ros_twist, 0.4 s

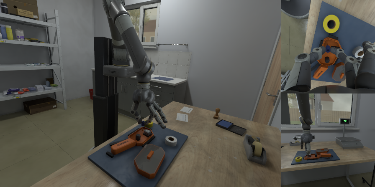R 460 -344 78, 7 1 -100, 99 16 7, 12, tips 0 -19 176, 30 110 168, 0 16 178, -30 111 168. Base. Camera 727 -925 406, -43 86 -27, 88 47 7

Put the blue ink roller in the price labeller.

twist: {linear: {x: -0.001, y: 0.000, z: -0.012}, angular: {x: 0.00, y: 0.00, z: 0.00}}
gripper: {position: 0.000}
thumb: {thumb_x: 0.000, thumb_y: 0.000, thumb_z: 0.000}
index: {index_x: 0.000, index_y: 0.000, index_z: 0.000}
middle: {middle_x: 0.000, middle_y: 0.000, middle_z: 0.000}
ring: {ring_x: 0.000, ring_y: 0.000, ring_z: 0.000}
cmd_vel: {linear: {x: 0.000, y: 0.000}, angular: {z: 0.000}}
